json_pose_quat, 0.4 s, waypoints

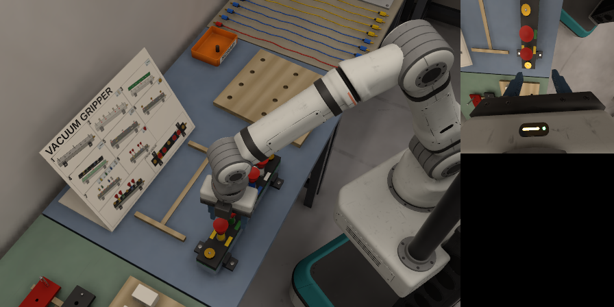R 191 515 230, 1 0 -100, -79 -61 0, 60. Base. Camera -238 788 1177, 49 -32 -81, -54 -84 0
{"arm": {"position": [0.191, 0.515, 0.230], "rotation": [0.002, -0.898, 0.439, -0.002], "gripper": 0.060}, "base": [0.000, 0.000, 0.000]}

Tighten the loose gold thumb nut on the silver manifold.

{"done": true}
